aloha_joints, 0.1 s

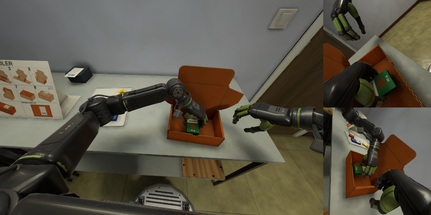R joints 49 97 -52 128 113 -37 -28, 372 -276 970, 15 18 -97, 63 74 23, 32, tips 15 23 124, 21 71 126, 4 70 125, -12 71 121, -27 73 109. L joints 68 11 -75 87 83 -65 -24, 423 -114 872, -1 0 -100, 6 100 0, 54, tips 15 -11 125, 21 -79 126, 4 -79 126, -12 -79 122, -28 -90 109. Torso joints 383. Base. Head 6 49. Camera 100 5 1349, 66 7 -75, 10 -99 0
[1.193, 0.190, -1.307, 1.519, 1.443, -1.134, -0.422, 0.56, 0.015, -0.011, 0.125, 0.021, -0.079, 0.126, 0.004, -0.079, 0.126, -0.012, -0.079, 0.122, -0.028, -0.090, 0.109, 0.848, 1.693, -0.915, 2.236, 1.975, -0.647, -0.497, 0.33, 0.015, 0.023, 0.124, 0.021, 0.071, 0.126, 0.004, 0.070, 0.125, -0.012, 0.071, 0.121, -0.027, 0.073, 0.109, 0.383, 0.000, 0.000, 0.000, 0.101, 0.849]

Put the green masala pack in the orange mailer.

[1.150, 0.188, -1.324, 1.496, 1.416, -1.100, -0.454, 0.41, 0.015, -0.020, 0.124, 0.020, -0.076, 0.125, 0.004, -0.076, 0.125, -0.012, -0.077, 0.122, -0.028, -0.090, 0.109, 0.848, 1.694, -0.915, 2.237, 1.976, -0.647, -0.497, 0.34, 0.015, 0.023, 0.124, 0.021, 0.071, 0.126, 0.004, 0.070, 0.125, -0.012, 0.070, 0.121, -0.027, 0.072, 0.109, 0.383, 0.000, 0.000, 0.000, 0.101, 0.849]
